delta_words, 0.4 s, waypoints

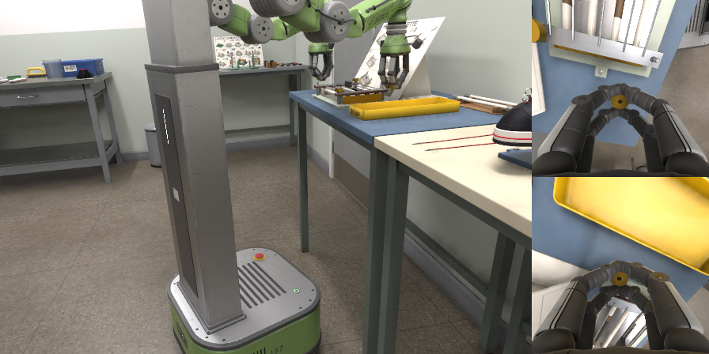R 398 163 1225, 0 100 0, -82 0 -58, 0, tips 19 -4 146, 18 3 145, -18 2 145, -18 -5 146. L 214 161 1559, 0 100 0, -93 0 -36, 0, tips 19 4 147, 18 -4 146, -18 -5 146, -18 1 145. Base. Camera 1055, -2 35 94, 100 6 0

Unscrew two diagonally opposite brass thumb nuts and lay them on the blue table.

R right 1 down 27 near 6 cw 25t499511495i500484491m500487493r500517491 L right 1 down 28 away 7 tipaway 1 cw 25t499487493i500518490m500516491r500486492
